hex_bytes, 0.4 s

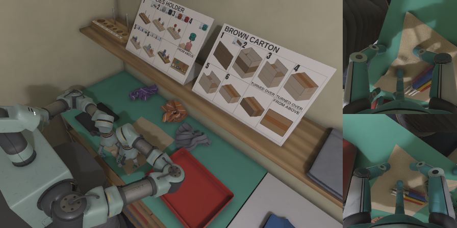R -151 1006 621, 0 100 0, -70 0 71, 50, tips 0 -33 147, 28 16 147, -29 16 147. L -266 1028 705, 1 100 0, -25 0 97, 69, tips 0 41 146, 39 -19 147, -37 -21 147. Base. Camera 1043, 4 71 70, 100 -6 0

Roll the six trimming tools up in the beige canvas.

800800800800800800A59800800800800800800800800800800800800800800800A1A8007CF8007737F07FB8848297F9800800800
